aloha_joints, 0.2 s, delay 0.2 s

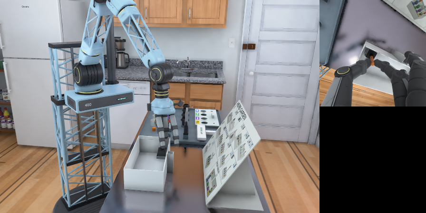R joints -1 27 11 116 -12 34 39, 645 98 1029, 8 -2 -100, 95 -30 8, 4, tips 0 -15 175, 30 96 176, 0 12 178, -30 95 177. Torso joints 579. Camera 1557 -573 1538, -77 55 -31, 58 81 1
[-0.023, 0.469, 0.192, 2.033, -0.215, 0.586, 0.674, 0.03, 0.000, -0.015, 0.175, 0.030, 0.096, 0.176, 0.000, 0.012, 0.178, -0.030, 0.095, 0.177, 0.579]

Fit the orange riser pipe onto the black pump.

[-0.010, 0.483, 0.208, 2.038, -0.239, 0.570, 0.698, 0.03, 0.000, -0.017, 0.175, 0.030, 0.095, 0.176, 0.000, 0.013, 0.178, -0.030, 0.095, 0.177, 0.579]
